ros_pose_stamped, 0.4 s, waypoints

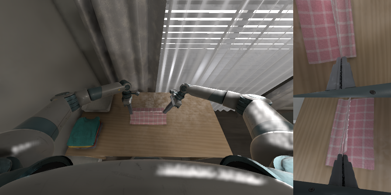R 510 -157 843, -29 49 -82, 94 0 -34, 2. L 508 131 835, -34 -7 -94, -94 0 34, 2. Base. Head 0 54. Camera 129 -1 1591, 58 0 -82, 0 -100 0
right_pose: {position: {x: 0.5098, y: -0.1575, z: 0.8427}, orientation: {x: -0.705, y: -0.642, z: -0.060, w: 0.295}}
right_gripper: {position: 0.0018}
left_pose: {position: {x: 0.5081, y: 0.1315, z: 0.8350}, orientation: {x: 0.699, y: -0.693, z: -0.097, w: 0.148}}
left_gripper: {position: 0.0018}
base: {forward: 0.0000, left: 0.0000, turn_left: 0.000}
head: {pan: -0.002, tilt: 0.951}

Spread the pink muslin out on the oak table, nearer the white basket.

right_pose: {position: {x: 0.5353, y: -0.1577, z: 0.8253}, orientation: {x: -0.708, y: -0.632, z: -0.018, w: 0.315}}
right_gripper: {position: 0.0017}
left_pose: {position: {x: 0.5303, y: 0.1309, z: 0.8182}, orientation: {x: 0.694, y: -0.686, z: -0.129, w: 0.177}}
left_gripper: {position: 0.0000}
base: {forward: 0.0000, left: -0.0001, turn_left: 0.000}
